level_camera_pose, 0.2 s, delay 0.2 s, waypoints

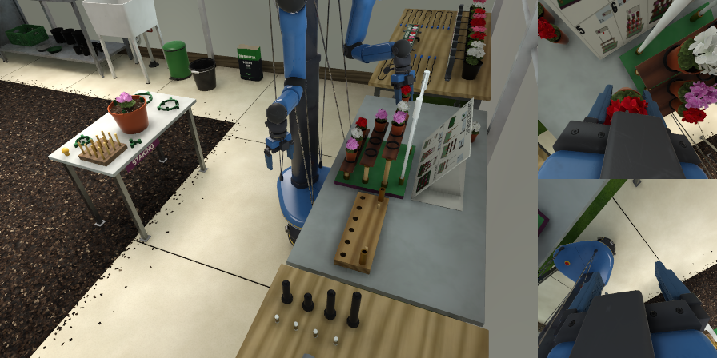R -26 931 1165, 0 100 0, -81 0 -59, 94. L 539 863 1458, 13 95 -27, -90 1 -43, 51. Base. Camera 1097, -5 66 75, 100 8 0
R493733541500600500419500441094 L635716614513595473410501457051 B500500500

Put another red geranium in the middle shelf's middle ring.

R494733541 L618706604515595474415499448048 B500501500
